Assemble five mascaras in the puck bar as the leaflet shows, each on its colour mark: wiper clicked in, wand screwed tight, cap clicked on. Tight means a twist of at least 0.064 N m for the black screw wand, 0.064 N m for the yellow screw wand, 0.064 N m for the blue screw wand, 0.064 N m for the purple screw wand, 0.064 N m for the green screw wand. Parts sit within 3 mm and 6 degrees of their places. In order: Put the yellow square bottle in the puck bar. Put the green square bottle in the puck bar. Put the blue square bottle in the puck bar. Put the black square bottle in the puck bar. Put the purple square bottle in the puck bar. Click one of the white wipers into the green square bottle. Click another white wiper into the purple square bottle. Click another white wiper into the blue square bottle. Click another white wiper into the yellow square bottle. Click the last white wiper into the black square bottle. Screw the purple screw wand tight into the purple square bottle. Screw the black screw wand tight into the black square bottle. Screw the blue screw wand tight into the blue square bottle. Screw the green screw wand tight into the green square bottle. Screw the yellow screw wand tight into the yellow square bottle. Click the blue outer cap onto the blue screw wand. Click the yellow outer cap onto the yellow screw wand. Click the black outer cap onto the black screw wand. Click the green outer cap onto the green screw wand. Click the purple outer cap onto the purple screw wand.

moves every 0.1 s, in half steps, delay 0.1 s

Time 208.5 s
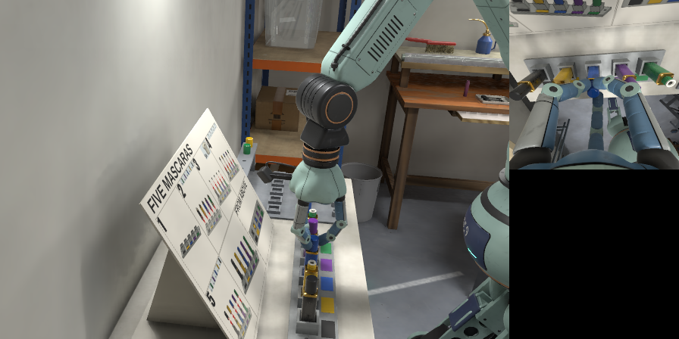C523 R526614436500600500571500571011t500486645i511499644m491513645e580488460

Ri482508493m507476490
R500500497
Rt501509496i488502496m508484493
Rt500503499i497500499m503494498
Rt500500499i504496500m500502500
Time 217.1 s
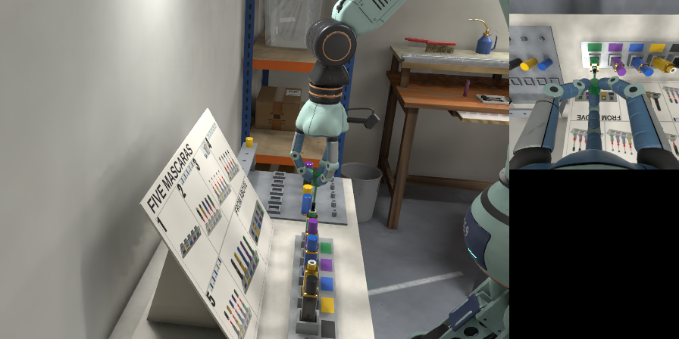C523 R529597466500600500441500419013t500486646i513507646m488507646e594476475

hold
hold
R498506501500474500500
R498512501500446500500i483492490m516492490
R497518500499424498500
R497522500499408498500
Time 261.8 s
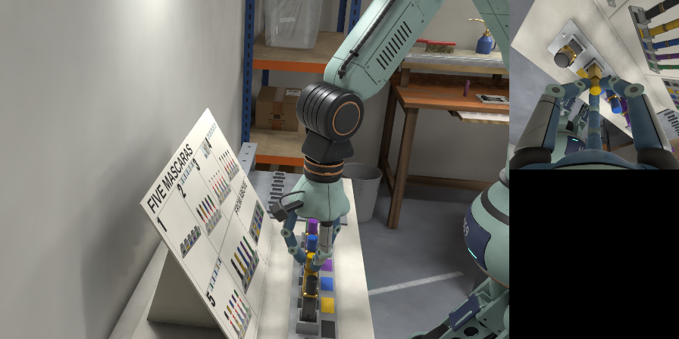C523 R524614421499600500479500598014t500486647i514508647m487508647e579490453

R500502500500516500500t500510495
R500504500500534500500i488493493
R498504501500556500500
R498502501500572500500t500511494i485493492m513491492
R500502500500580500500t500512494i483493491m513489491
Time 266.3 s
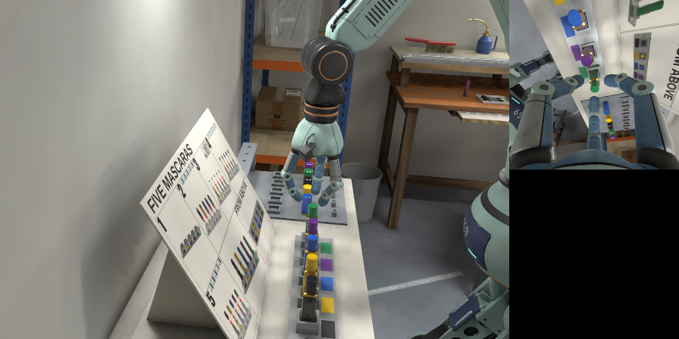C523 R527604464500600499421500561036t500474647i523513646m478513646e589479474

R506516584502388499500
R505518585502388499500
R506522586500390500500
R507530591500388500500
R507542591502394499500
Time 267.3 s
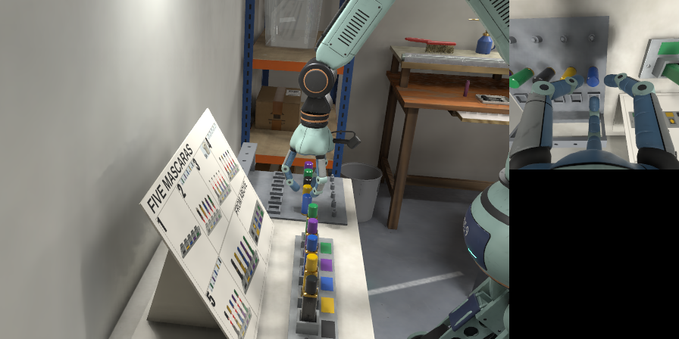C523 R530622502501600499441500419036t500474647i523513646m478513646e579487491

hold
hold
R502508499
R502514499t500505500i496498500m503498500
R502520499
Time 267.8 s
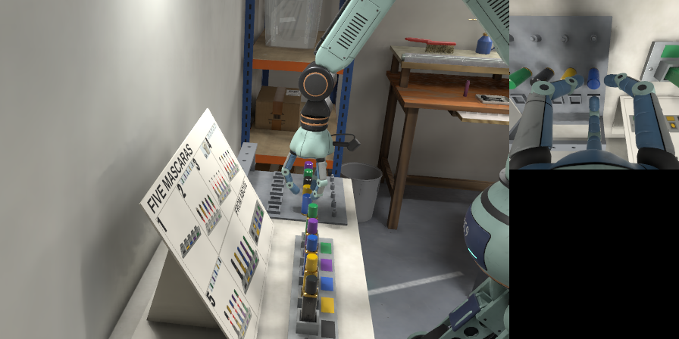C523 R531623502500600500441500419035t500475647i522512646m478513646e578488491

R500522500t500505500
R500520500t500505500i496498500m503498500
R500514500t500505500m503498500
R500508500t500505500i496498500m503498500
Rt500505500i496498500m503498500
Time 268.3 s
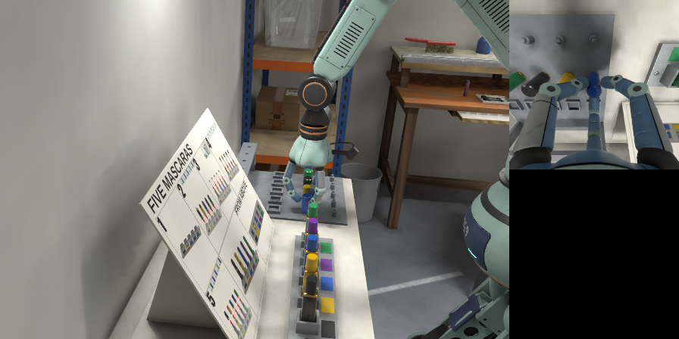C523 R531627502500600500441500419022t500483647i517509646m482510646e576491491

Rt500505500m503498500
Rt500502499i498499499m502499499
R500498500t500507496i491495495m509495495
R500488500t500512493i485491491m515491491
R500472497t500514493i483490490m517490491
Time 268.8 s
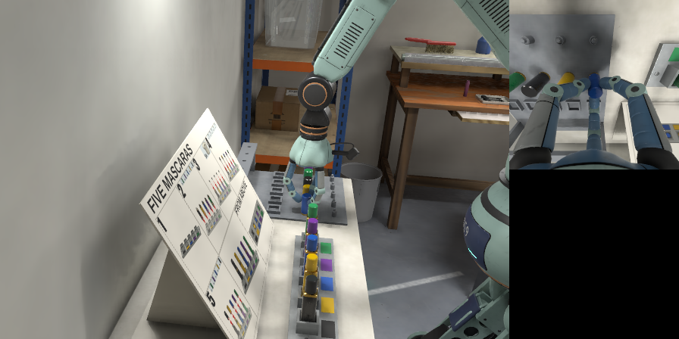C523 R531626502500600500441500419017t500486646i515509646m484510646e576490491

R499448483t500513493m516490491
R498430464
R495422438
R493422415t500512494
R490430402500500500500
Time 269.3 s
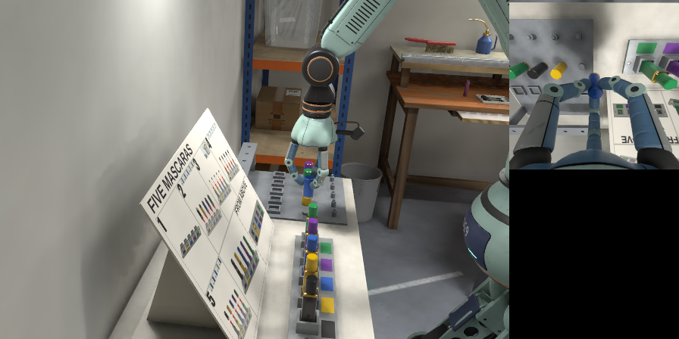C523 R530608490500600500441500419017t500486646i515508646m485509645e587480483

R488438393
R489448387
R489454385
R489460385
R488466383
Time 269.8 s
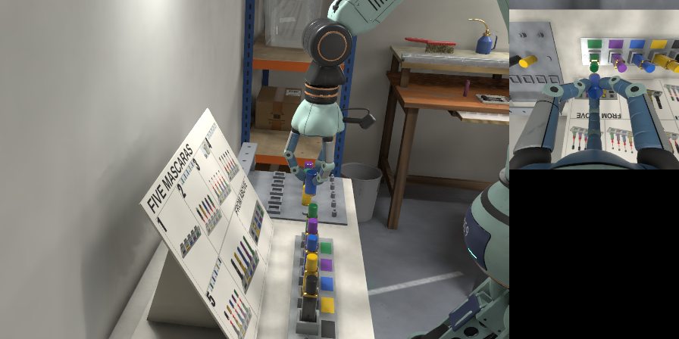C523 R526594460500600501441500419017t500486646i515508646m485509645e593476473

R488478386
R489490397
R491502426
R496512458
R498512481
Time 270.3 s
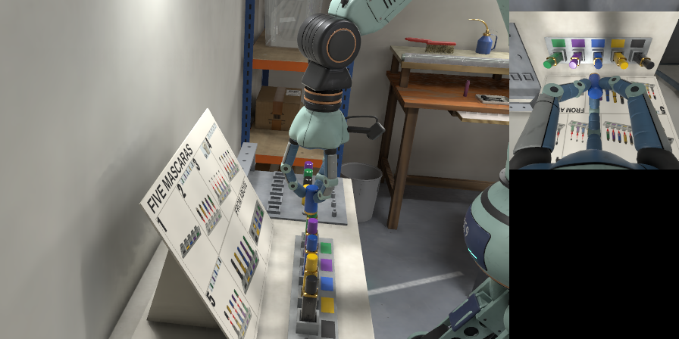C523 R524592437500600501441501419017t500486646i515508646m485509645e590479464

hold
hold
hold
R507514502
R511528501
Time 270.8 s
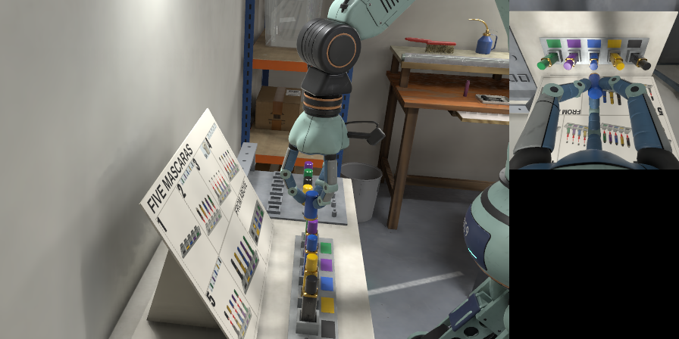C523 R525594436500600500441500419017t500486646i515508646m485509645e589480464

R508536501
R503536500
R500530500
R500522500
R500518500
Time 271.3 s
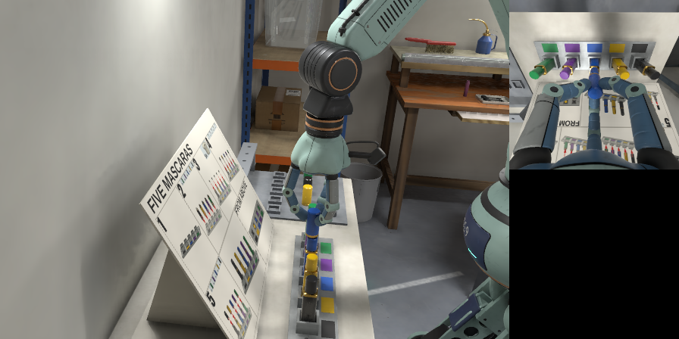C523 R526603436500600500441500419017t500486646i515508646m485509645e586482462

R501520502
R500524500
R500526500
R500522500
R500516500
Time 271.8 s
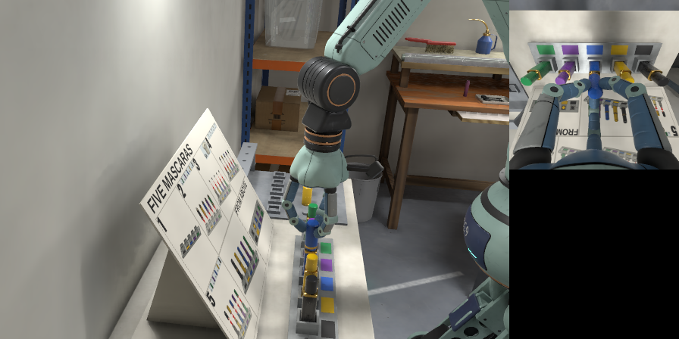C523 R526608436500600500441500419016t500486646i515508646m485509645e583485461

R500514500
R500518500
hold
hold
R500508500t500509495i488494494m512493494
R500502500t500503498i496498498m504498498
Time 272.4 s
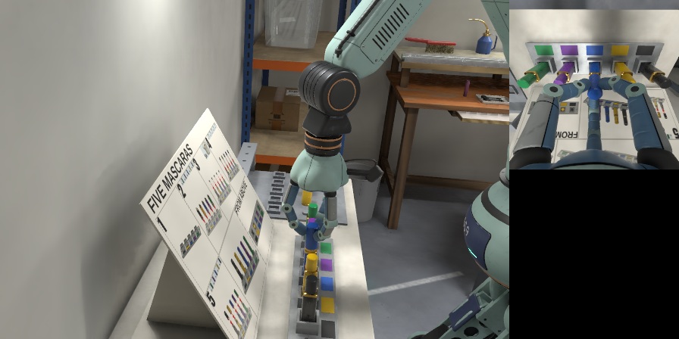C523 R526609436500600500441500419017t500485646i515508645m485509645e583485461

Rt500499500i501500500m499501500
R500498500t500497500i502501500m497502500
R498482501t500495500i504502500m496502500
R499464506t500490501i507505501m493504501
R502446529i506504501m495503501
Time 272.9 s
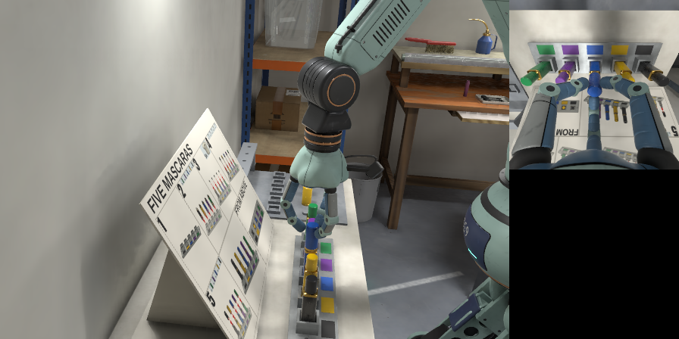C523 R526605437500600500441500419027t500479646i519510645m480511645e585483462

R505440559m498501501
R506462594i501501501
R509490620
R510512631
R510528631
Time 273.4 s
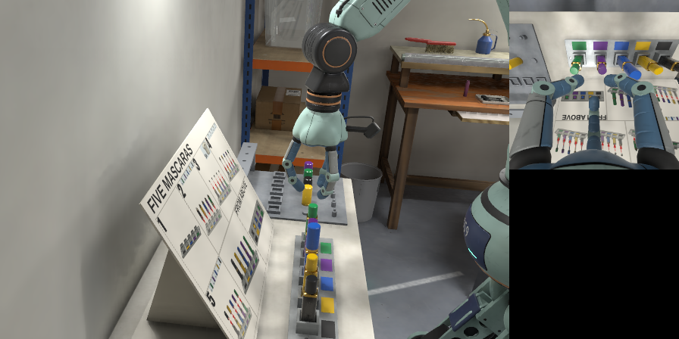C523 R528598462500600499441499419036t500474647i522513647m478513646e592477474

R509538630
R509546627
R508550625
R508556622
R508558615
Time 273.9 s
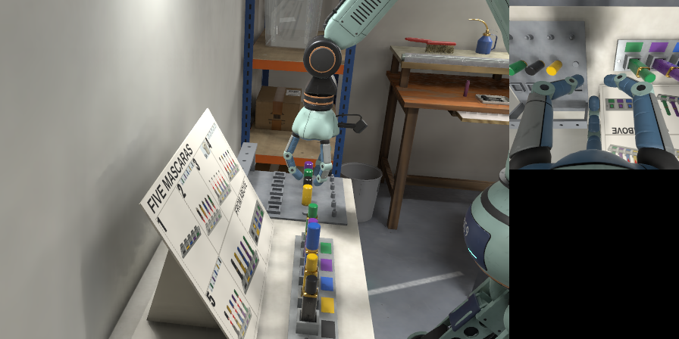C523 R530610497500600499441499419035t500474647i522513647m478513646e586481487

R506558604
R506550576
R503536546
R500520520
hold
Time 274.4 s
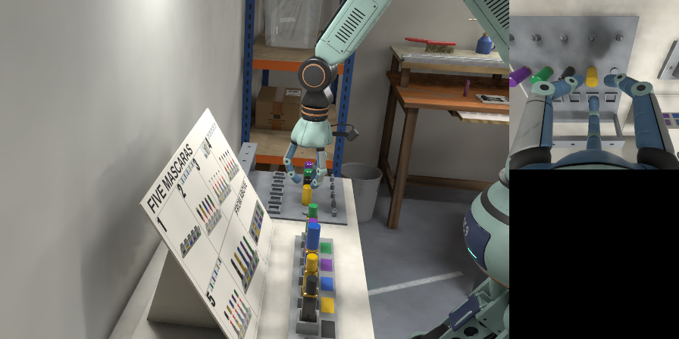C523 R532621514500600500441500419035t500474647i522513647m478513646e580488496

hold
hold
R503508500
R503514500t500506500i495497500m504498501
R501522502
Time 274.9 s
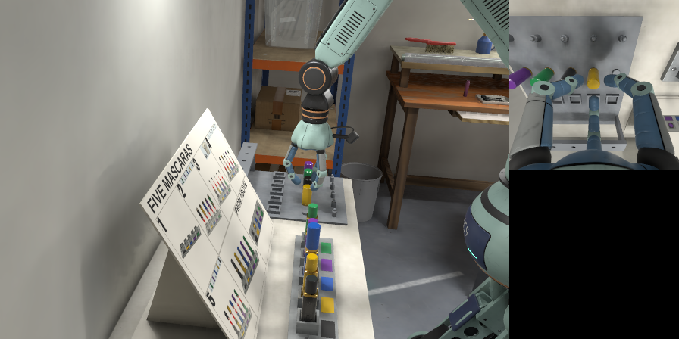C523 R532623514500600500441500419034t500475647i522512647m479512647e579489496

R501524502t500506500i495497500m504498500
R500520500t500506500i495497500m505497500
R500514500t500506500i495497500m505497500
Rt500506500i495497500m505497500
Rt500502499i498499499m502499499
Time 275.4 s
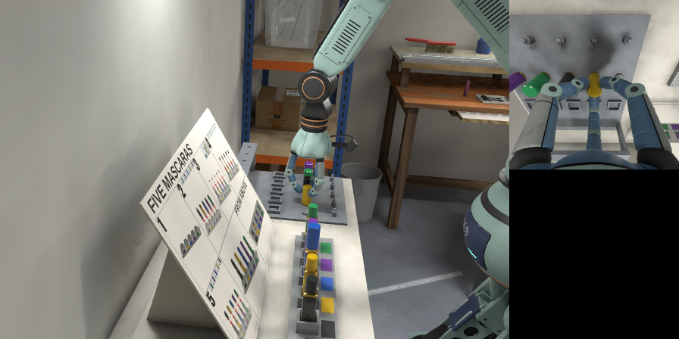C523 R532627514500600500441500419019t500484648i515509648m484509648e577491497

Rt500506496i492495495m509495495
Rt500511494i485492491m515491491
Rt500515492i481489488m519489488
Rt500514493i482490489m518489489
R500492500
R500478497m518490490
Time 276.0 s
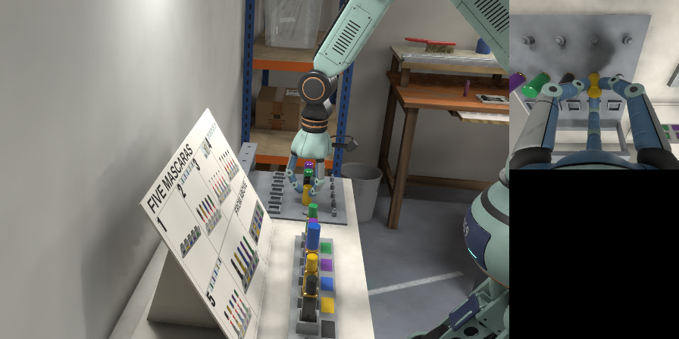C523 R532627514500600500441500419017t500485646i514508646m485509646e577491497

R498460481
R495440454
R493428422
R489428397
R489436385
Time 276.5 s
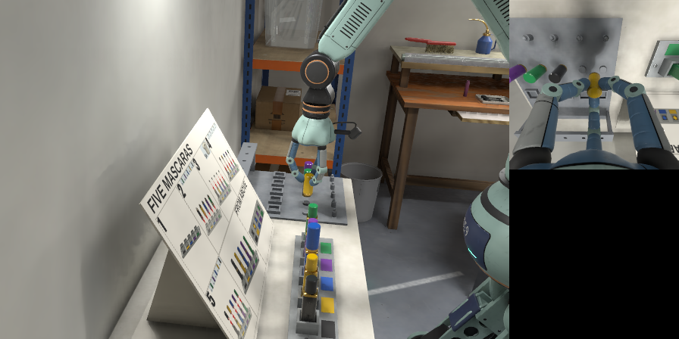C523 R531613502500600500441500419017t500485646i514508646m485509646e586482487

R489444380
R488450376
R487454371
R487458371
R486460370
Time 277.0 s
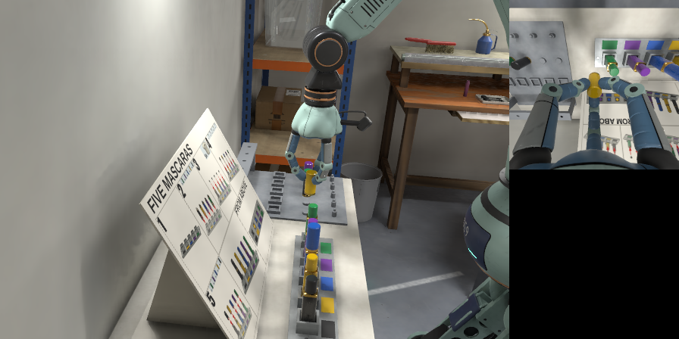C523 R527598469500600501441501419017t500485646i514508646m485509646e592477474

R486464370
R486470367
R486480370
R487488374
R488502396
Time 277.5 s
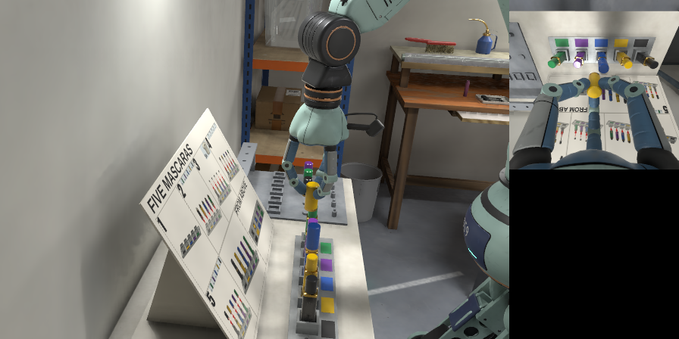C523 R524590434500600501441501419017t500485646i514508646m485509646e590480462

R493516432
R497520467
hold
R499502498i482491490
hold
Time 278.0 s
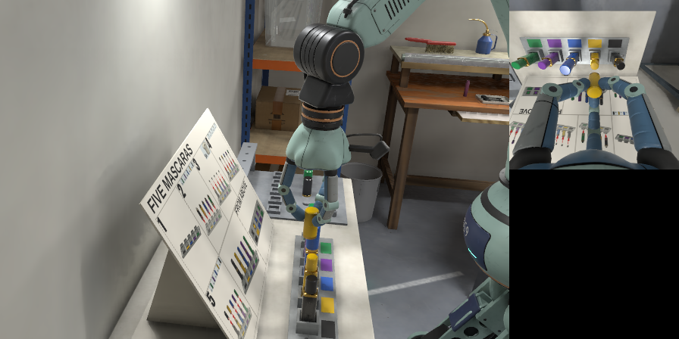C523 R522593421500600500441500419017t500485646i514508646m485509646e587483457

hold
R507514500
R513528497
R510536497
R503536498
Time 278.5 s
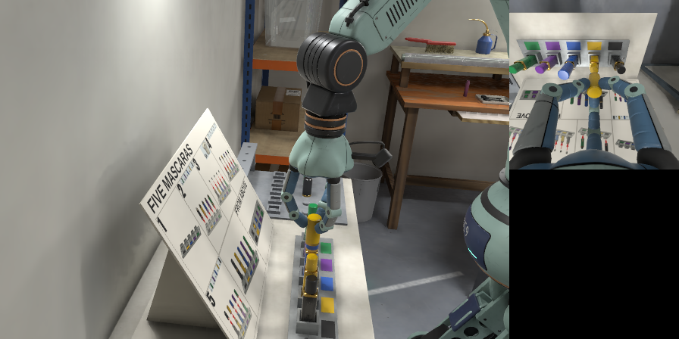C523 R524598421500600500441500419017t500485646i514508646m485509646e586484456

R500530500
R498520501
R501518502
R501520502
R500524500
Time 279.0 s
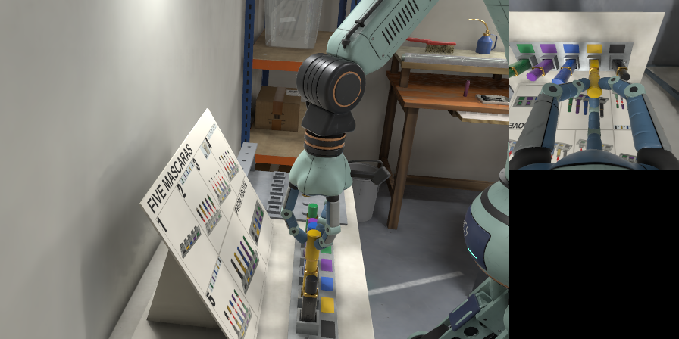C523 R524604421500600500441500419017t500485646i514508646m485509646e583487455

R499526498
R500522500
R500516500
R500514500
R502518499
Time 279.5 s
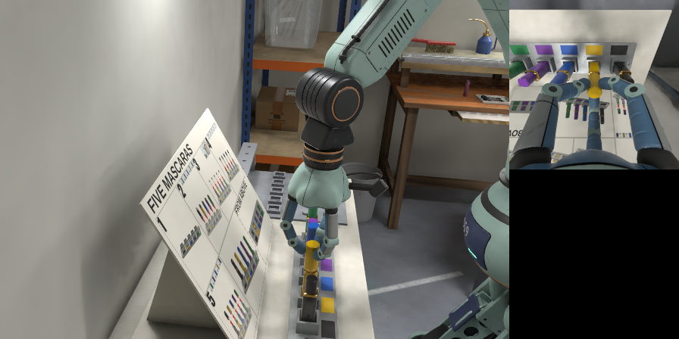C523 R524609421500600500441500419016t500485646i514508646m485509646e581489454

R500518500
R500516500
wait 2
R500508500t500507497i491495496m509495496
R500502500t500500501i499500500m501500500
Rt500498500i502501500m498501500
R500500500t500496500i503502500m497502500
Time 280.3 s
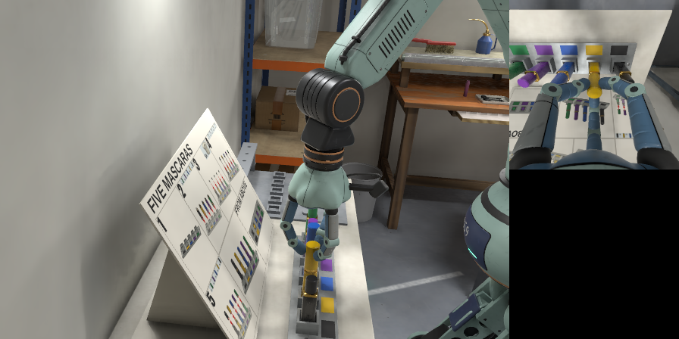C523 R524608421500600500441500419019t500484646i515508646m484509647e581489454

R500484500t500492500i507504500m493504500
R502462506t500491500i507504500m493504500
R504442528t500494500i505503500m496502500
R504432555
R507446591
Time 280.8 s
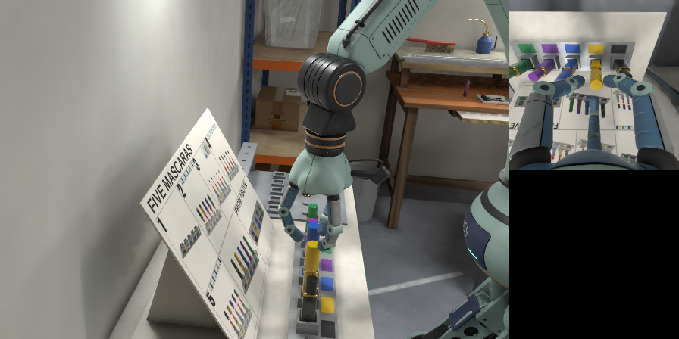C523 R525599425500600500441500419036t500474646i522512646m478513646e587482459

R509470617
R509494630
R510510634
R512520630
R512528630
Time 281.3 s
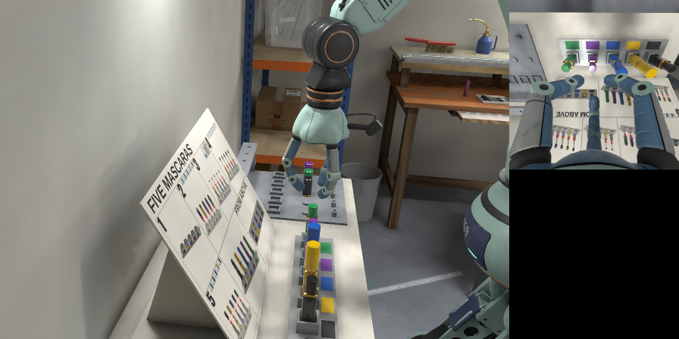C523 R527595457500600499441499419036t500474646i523513646m478513646e593477473

R510534631
R510538628
R510542628
R509546627
R508550625
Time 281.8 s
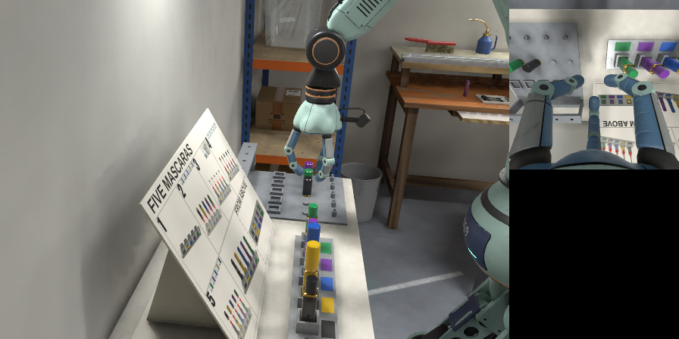C523 R531606495500600499441499419036t500474646i523513646m478513646e589479486

R509552624
R509554617
R506552606
R506544576
R503532546
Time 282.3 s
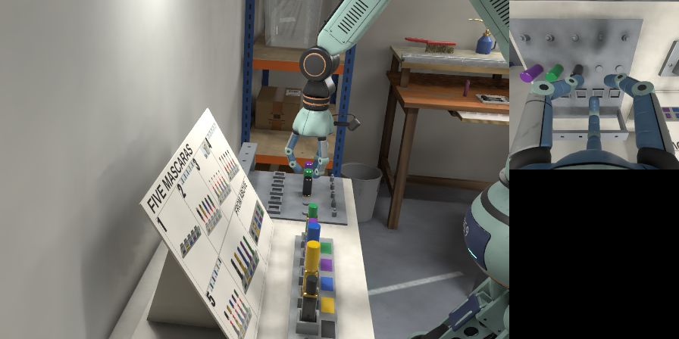C523 R533618522500600499441499419036t500474646i523513646m478513646e582488500

R502518519
hold
hold
R498500501
hold
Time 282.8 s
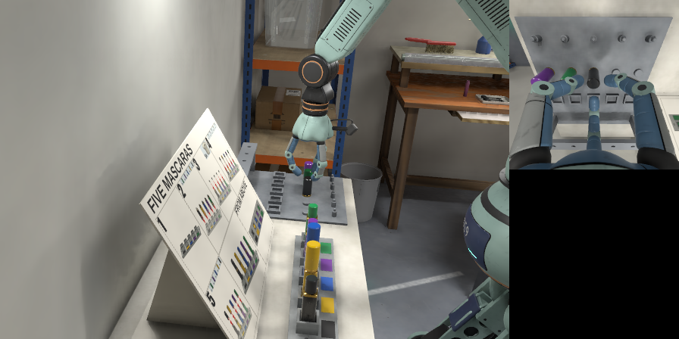C523 R533621526500600500441500419036t500474646i523513646m478513646e581489502

R500508500
R500514500t500504500i496498500m504498500
R498520501
R498524501t500504500m504498500
R500522500t500504500i496498500m504498500
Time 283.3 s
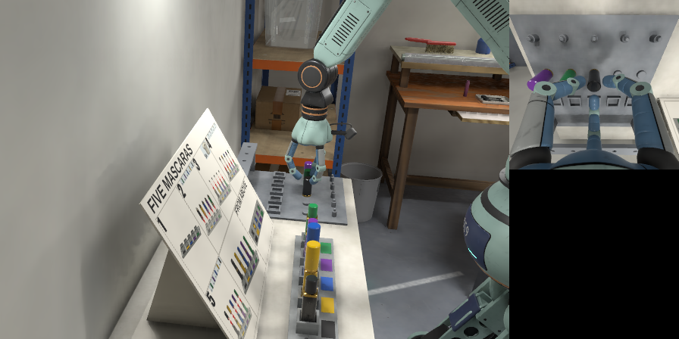C523 R533625526500600500441500419028t500478646i519511646m481511646e578492503

R500514500t500504500i496498500m504498500
R500506500t500504500i496498500m504497500
Rt500504500i496498500m504497500
Rt500504500i496498500m504497500
Rt500503499i496498498m504498498
R500498500t500507496i489494494m511494494
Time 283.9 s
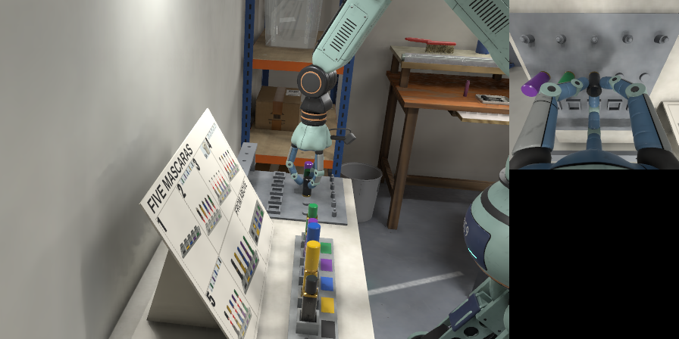C523 R533627526500600500441500419019t500482647i516509647m485509647e577493503

R500488497t500512493i483490490m517490489
R501472492t500513493i483490490m517490489
R497452467
R494440436m516491490
R491438406
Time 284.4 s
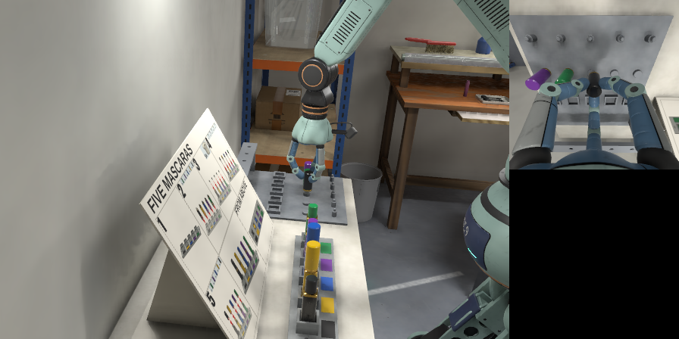C523 R532619522500600500441500419017t500483646i515508646m486508646e582487498

R490442389
R489448380
R487454379
R488458376
R488462373
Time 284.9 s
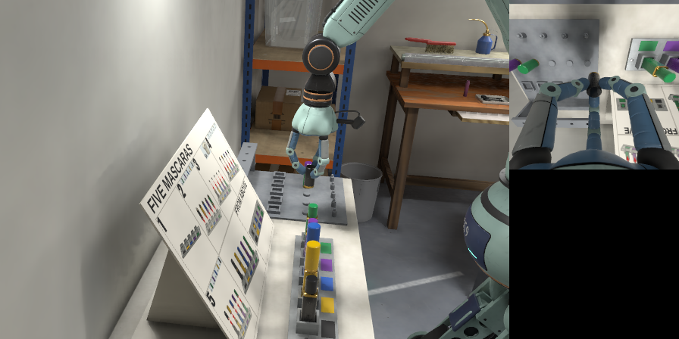C523 R529604488500600501441501419017t500483646i515508646m486508646e590479482

R488464370
R487466371
R488468373
R487472371
R487474369
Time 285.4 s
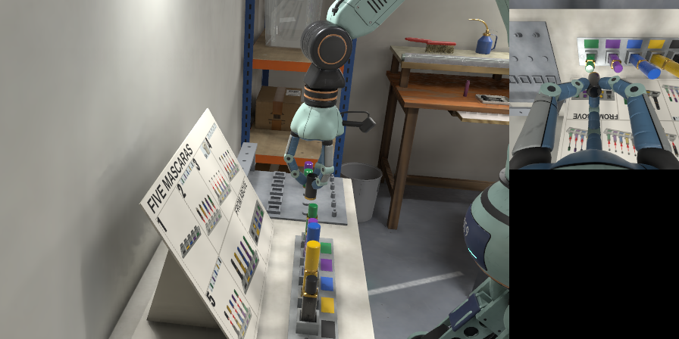C523 R526596457500600501441501419017t500483646i515508646m486508646e592478470

R486476367
R486482370
R487486371498500501500
R488492373
R489500387
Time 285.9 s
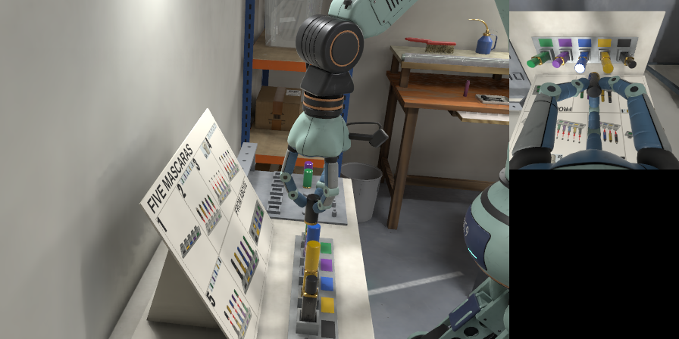C523 R522590421500600501441501419017t500483646i515508646m486508646e587483456

R492512420
R495520454
R497516480
hold
hold
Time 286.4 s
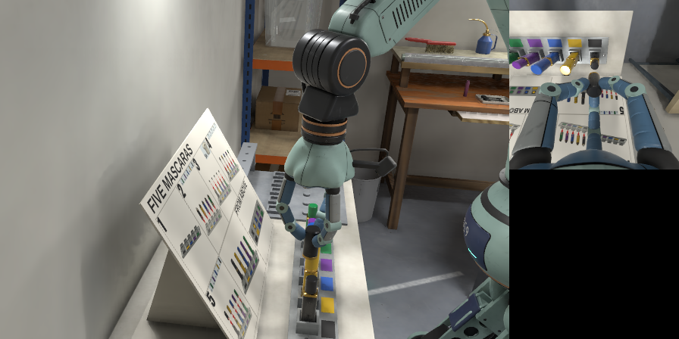C523 R521593406500600501441500419017t500483646i515508646m486508646e584488449

hold
R506512501
R513526500
R510536500
R503538500
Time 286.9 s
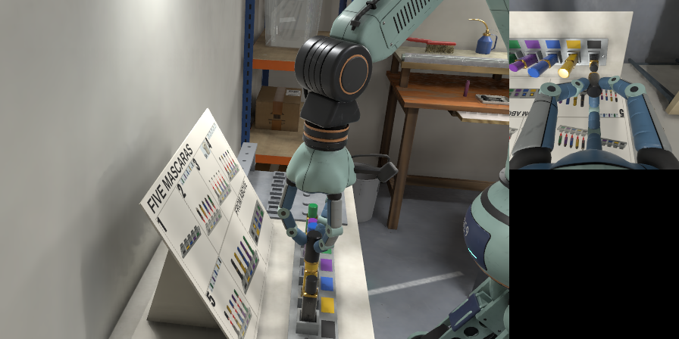C523 R523598406500600500441500419017t500483646i515508646m486508646e583489449

R500530500
R500522500
R500518500i483491490m515491491
R500518500
R500524500
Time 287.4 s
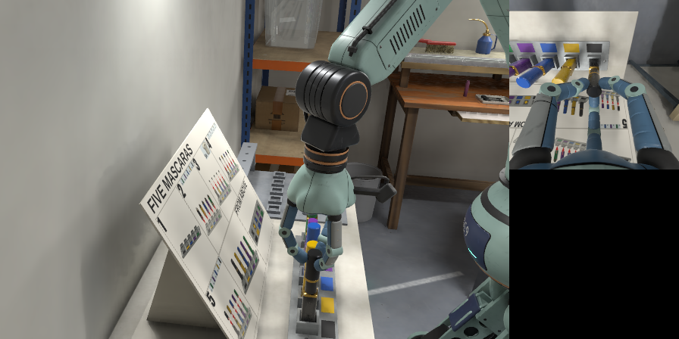C523 R522604406500600500441500419017t500483646i515508646m486508646e581491447

R500526500
R500522500
R500516500
R500514500
R500518500
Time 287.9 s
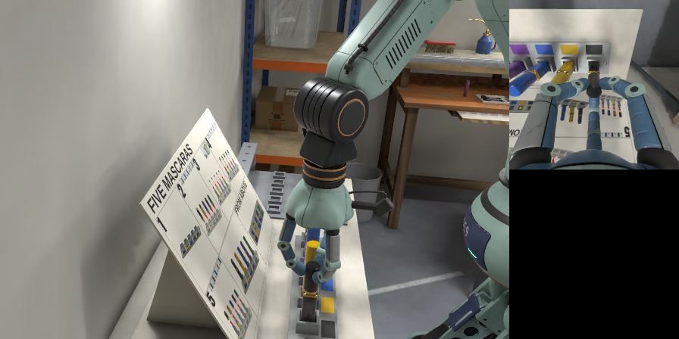C523 R522608406499600500441500419017t500484645i514508646m486508646e579493446

hold
hold
R500508500t500509496i488493494m512493494
R500502500t500503499i496498498m504498498
R500502500t500499500i501500500m499500500
R500498500t500497500i502501500m497501500
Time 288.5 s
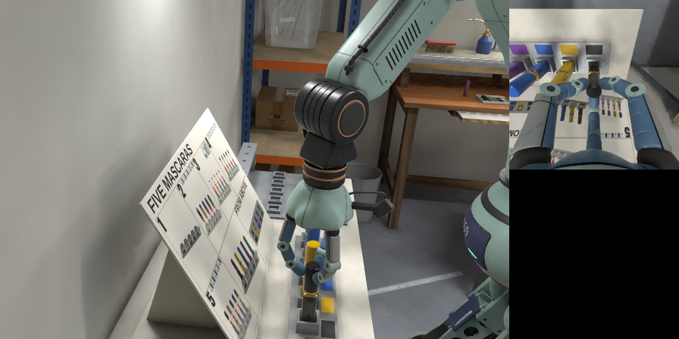C523 R522609406500600500441500419020t500482646i515509646m485509646e579493446

R501484502t500495500i504502500m496502500
R500464507t500493500i506504500m493504500
R502444529t500494501i506504501
R504436558m496503501
R507448591
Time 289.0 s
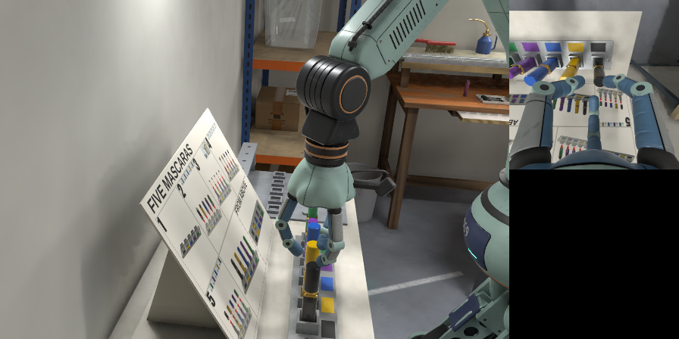C523 R523598412499600500441500419034t500475646i522512646m478512646e584487452

R511466615
R510486628
R510500631
R512510630
R512516630502500499500
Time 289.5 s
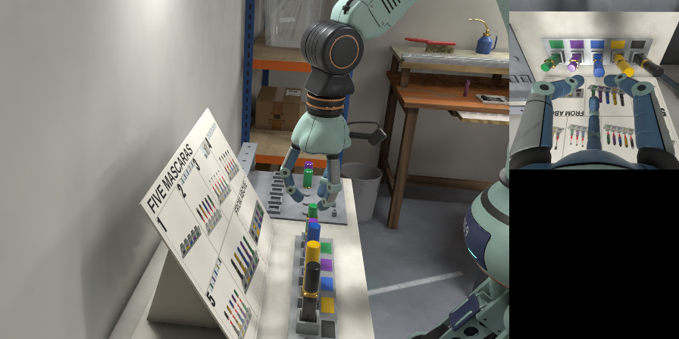C523 R526594446499600499441499419036t500474646i522513646m477513647e592478468

R510520628
R510524628502500499500
R510526628
R510530628
R510534628
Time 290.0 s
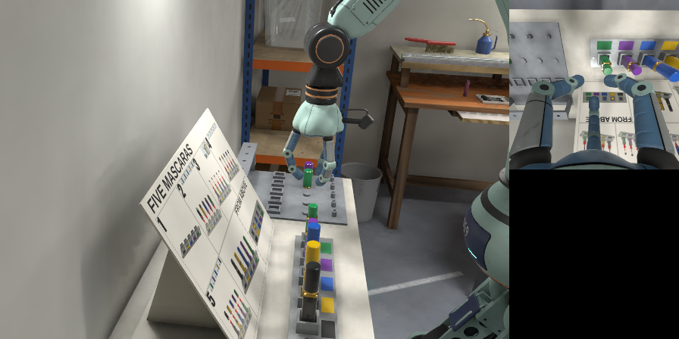C523 R529601480500600499441499419036t500474646i522513646m477513647e592477480

R509534627
R511536625
R511540625
R508542625
R508542622
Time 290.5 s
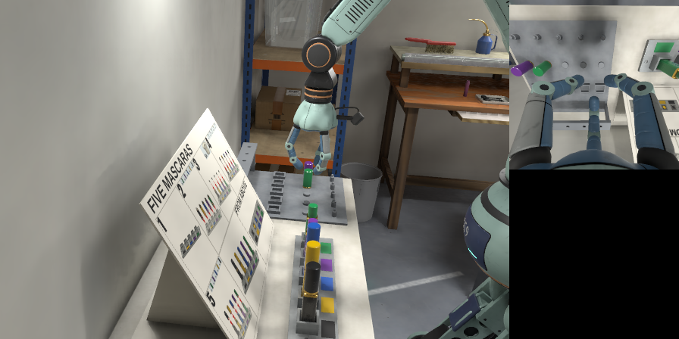C523 R532611514500600499441499419036t500474646i522513646m477513647e586483494

R508544615
R506544604
R506536576
R503526546
R501516522
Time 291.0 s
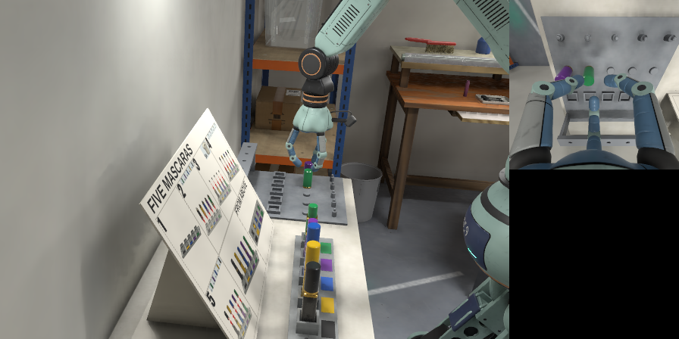C523 R534621538500600499441499419036t500474646i522513646m477513647e581491507

hold
hold
hold
R499506498
R499514498t500505500i496498500m504497500
